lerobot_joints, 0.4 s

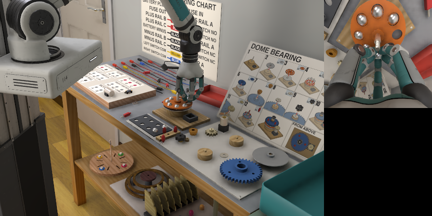R joints -53 53 92 0 36 10, 408 455 71, 0 -1 -100, 74 68 -1, 16, tips 0 -15 146, 15 -5 146, 9 13 146, -9 13 146, -14 -5 147. Torso joints 815. Base. Camera 686 -938 682, -24 87 -42, 96 27 0
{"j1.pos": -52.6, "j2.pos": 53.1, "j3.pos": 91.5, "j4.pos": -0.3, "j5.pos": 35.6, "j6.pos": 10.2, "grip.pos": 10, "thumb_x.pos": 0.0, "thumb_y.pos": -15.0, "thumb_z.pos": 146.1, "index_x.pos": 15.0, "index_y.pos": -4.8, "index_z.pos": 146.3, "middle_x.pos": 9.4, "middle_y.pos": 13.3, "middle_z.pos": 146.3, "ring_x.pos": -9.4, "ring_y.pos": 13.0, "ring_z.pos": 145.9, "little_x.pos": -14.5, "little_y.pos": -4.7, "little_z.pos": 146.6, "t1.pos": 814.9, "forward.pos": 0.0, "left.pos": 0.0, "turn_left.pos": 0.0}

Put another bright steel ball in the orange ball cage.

{"j1.pos": -52.5, "j2.pos": 54.1, "j3.pos": 91.3, "j4.pos": -0.3, "j5.pos": 34.6, "j6.pos": 10.0, "grip.pos": 11, "thumb_x.pos": 0.0, "thumb_y.pos": -16.1, "thumb_z.pos": 146.2, "index_x.pos": 16.0, "index_y.pos": -4.8, "index_z.pos": 146.3, "middle_x.pos": 9.5, "middle_y.pos": 14.4, "middle_z.pos": 146.3, "ring_x.pos": -9.5, "ring_y.pos": 14.1, "ring_z.pos": 146.0, "little_x.pos": -15.6, "little_y.pos": -4.7, "little_z.pos": 146.6, "t1.pos": 814.9, "forward.pos": 0.0, "left.pos": 0.0, "turn_left.pos": 0.0}
